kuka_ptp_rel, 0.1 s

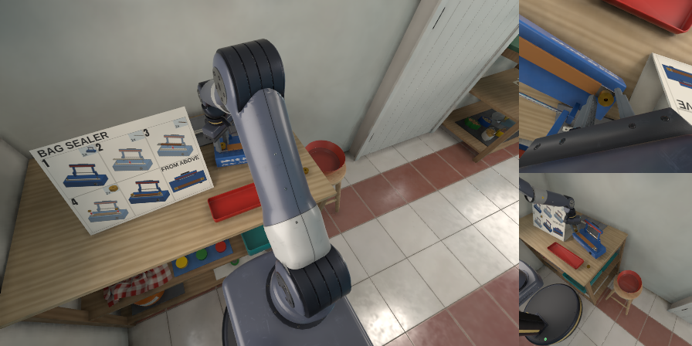R joints -4 50 70 0 59 -33, 595 41 98, 0 0 -100, -61 79 -1, 35. Torso joints 488. Base. Head -22 54. Camera 9 127 724, 54 -22 -81, -37 -93 0

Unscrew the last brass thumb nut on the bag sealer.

PTP_REL {A1 -0.06, A2 -0.08, A3 0.12, A4 -0.07, A5 -0.02, A6 11.83}
